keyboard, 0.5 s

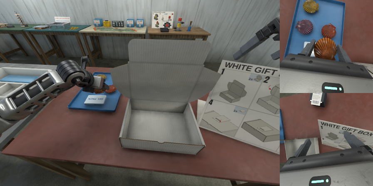R 354 123 304, -1 88 47, 100 0 2, 110. L -207 336 417, 5 78 62, 99 5 -14, 71. Base. Head 3 42. Camera 441, 0 67 74, 100 0 0

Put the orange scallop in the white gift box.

L> d53 r25 s101 k5 e1 j2 x5
